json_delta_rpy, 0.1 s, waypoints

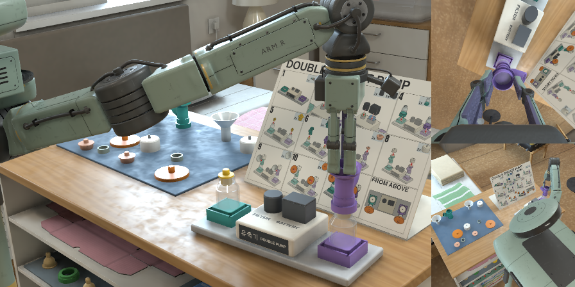R 537 -565 205, 0 0 -100, 89 45 0, 41. Base. Camera -326 -1173 634, 64 68 -35, 71 -70 -5

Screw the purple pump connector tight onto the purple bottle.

{"arm": {"position": {"x": -0.3, "y": 0.7, "z": -5.2}, "rotation": {"roll": 0.5, "pitch": 0.0, "yaw": -0.5}, "grip": 0.26}, "base": {"forward": 0.4, "left": 0.1, "turn_left": 0.0}}
